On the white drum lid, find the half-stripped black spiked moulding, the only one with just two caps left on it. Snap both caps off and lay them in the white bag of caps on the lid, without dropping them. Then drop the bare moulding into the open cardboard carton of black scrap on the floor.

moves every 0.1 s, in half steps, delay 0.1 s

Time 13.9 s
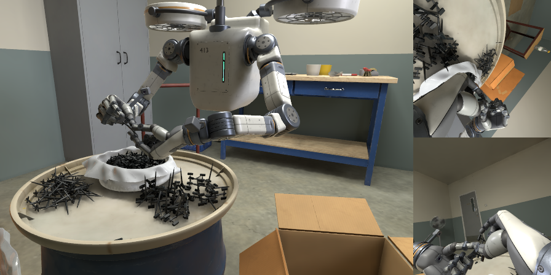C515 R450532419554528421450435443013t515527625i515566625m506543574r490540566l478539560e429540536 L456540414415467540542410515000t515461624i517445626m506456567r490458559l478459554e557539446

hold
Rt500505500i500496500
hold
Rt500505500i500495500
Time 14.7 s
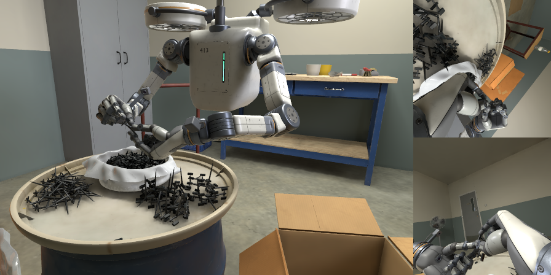C515 R450532419554528421450435443004t515534625i515561626m506543574r490540566l478539560e429540536 L456540414415467540542410515000t516461624i517445626m506456567r490458559l478459554e557539446

Rm500500497r500500497l501500498
Rt500505498i501493498l501500497
Rt500506499m500500497r500500497
Ri500495499m500500497r500500497l500501498
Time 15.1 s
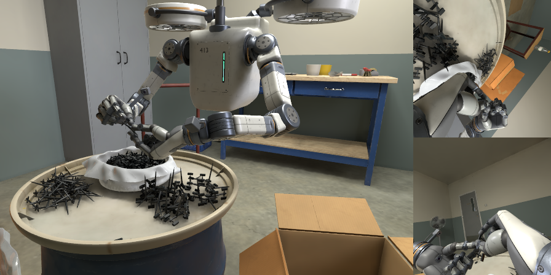C515 R450532419554528421450435443003t515534624i516560625m506544572r490540564l479539557e429539536 L456540414415467540542410515000t516461624i517445626m506456567r490458559l478459554e557539446

Rm500500497
hold
Rt501508498i501493498r500501499l500500499
Rt501510497i501490497m500500497r500501498l500501498
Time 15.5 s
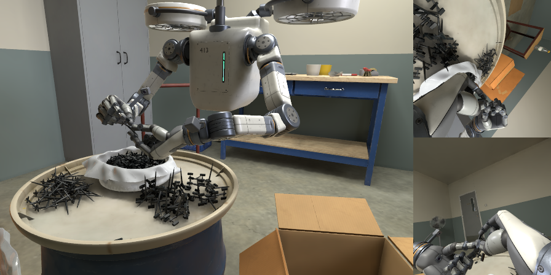C515 R450532419554528421450435443003t515534625i515560626m506544569r490540561l479540556e429540536 L457540414415467540542410515000t516461624i517445626m506456567r490458559l478459554e557539446

R500500497i502490497r500500497
R500498497507494503500m500500497r500501497l501501498
R499498496512486504500m500500497r500501497l500501498
R501498494515484504500l500501498
R499500496513488505500
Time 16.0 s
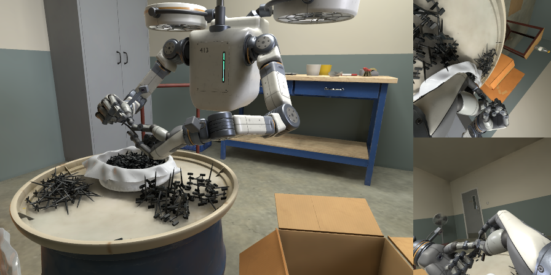C515 R451532418559533426455437436002t515535624i516560626m507544565r490542558l478541553e421532534 L457540414415467540542410515000t516461624i517445626m506456567r490458559l478459554e557539446

R499500496510492503500m500501498r500501499l500500499
R501502494506494501500
R502500496
R503498498
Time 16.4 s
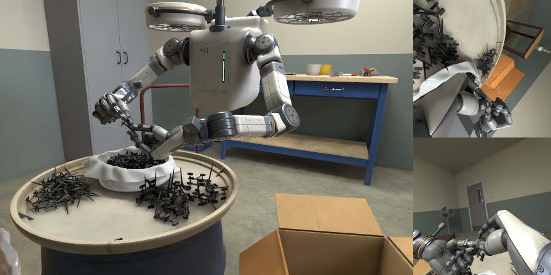C515 R451533417562538432460441430003t515535624i516560626m507545563r490542557l478542552e417528532 L457540414415467540542410515000t516461624i517445626m506456567r490458559l478459554e557539446

R506494501
R508492504 Lt500495499i501506498
R507488507
R507486507
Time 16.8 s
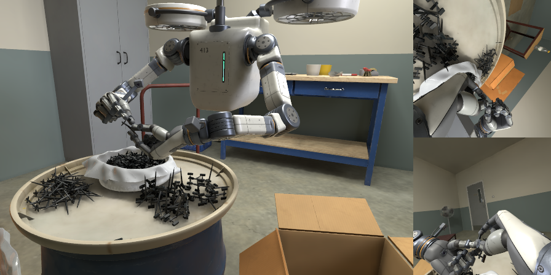C515 R452531418562539432460441430003t515535624i516560626m507545563r490542557l478542551e417528533 L456540414415467540542410515000t516461624i517445626m506456567r490458559l478459554e557539446

hold
R502498503
hold
R500500500
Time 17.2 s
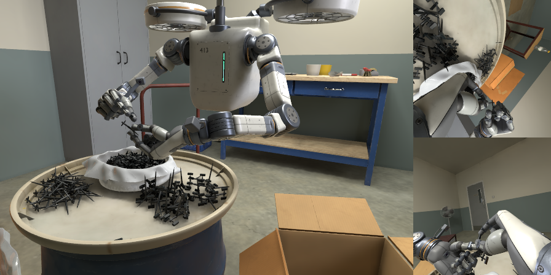C515 R453530419562539432460441430003t515535624i516560626m507545563r490542557l478542551e418529533 L456540414415467540542410515000t515461625i517445626m506456567r490458559l478459554e557539446

R498498501501500502500
R490494514509502506500t502509497i501490497r499501499
R481494528516506513500
R480510531523506518500e496492530
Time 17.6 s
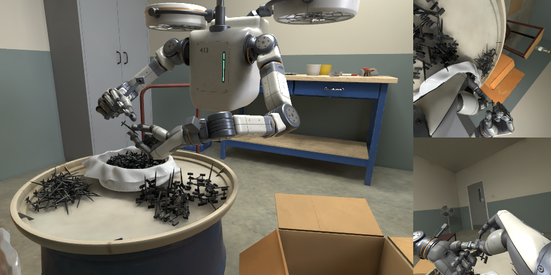C515 R452529420561542433461442429003t515535624i516560626m507545563r490543556l478542551e417528535 L456540414415467540542410515000t515461625i517445626m506456567r490458559l478459554e557539446

R487530526527508520500e502500523
R494548519527508520500e508508511
R498560514528508522500
R503566510529508521500
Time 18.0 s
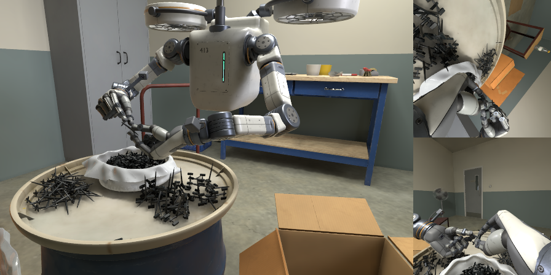C515 R448538426548564440464452420003t516535624i516560626m507545563r489543556l478542551e418528540 L457540414415467540542410515000t515461625i517445626m506456567r490458559l478459554e557538446

R504566509527508520500
R503564508520506515500
R501562504513504511500
R500554503
